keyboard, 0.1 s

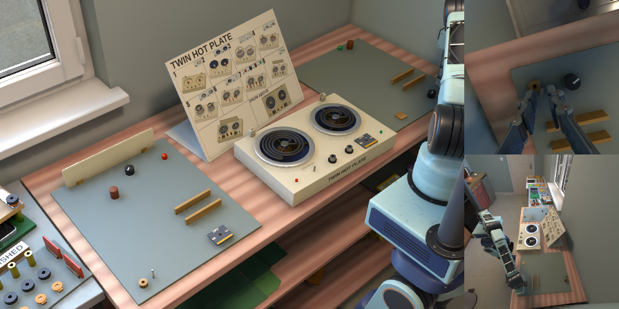R 684 1032 1520, 0 100 0, -78 0 -63, 20. Base. Camera 1085, -1 67 75, 100 1 0

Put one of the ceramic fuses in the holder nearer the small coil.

> f1
